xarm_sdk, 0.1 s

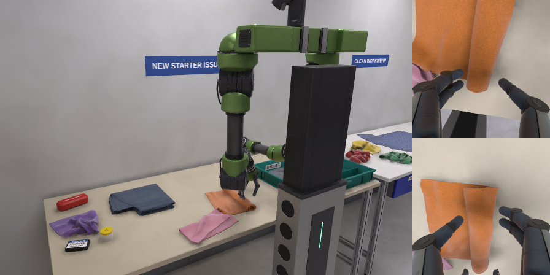R 506 -86 71, 0 6 -100, 0 -100 -6, 63, tips 0 -41 145, 12 39 147, -12 40 147. L 335 -69 72, 0 8 -100, 0 -100 -8, 62, tips 0 40 146, 12 -39 147, -12 -39 147. Base. Camera -797 876 815, 82 -49 -28, -51 -86 0
right.set_servo_cartesian([505.8, -85.9, 71.1, -176.4, 0.1, -0.1])
right.set_gripper_position(426)
right.move_thumb(0.0, -40.8, 145.5)
right.move_index(11.5, 39.5, 146.8)
right.move_middle(-11.5, 39.5, 146.7)
left.set_servo_cartesian([335.0, -69.0, 71.6, -175.2, -0.1, -0.2])
left.set_gripper_position(418)
left.move_thumb(0.0, 40.1, 145.7)
left.move_index(11.5, -38.9, 146.9)
left.move_middle(-11.5, -39.0, 146.9)
base.move(0.0, 0.0, 0.0)

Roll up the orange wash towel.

right.set_servo_cartesian([506.3, -86.7, 66.4, -174.8, -0.1, -0.1])
right.move_thumb(0.0, -41.0, 145.5)
right.move_index(11.5, 39.9, 146.9)
right.move_middle(-11.5, 39.9, 146.7)
left.set_servo_cartesian([334.7, -69.3, 66.2, -173.7, -0.3, -0.2])
left.set_gripper_position(423)
left.move_thumb(0.0, 40.7, 145.6)
left.move_index(11.5, -39.5, 146.9)
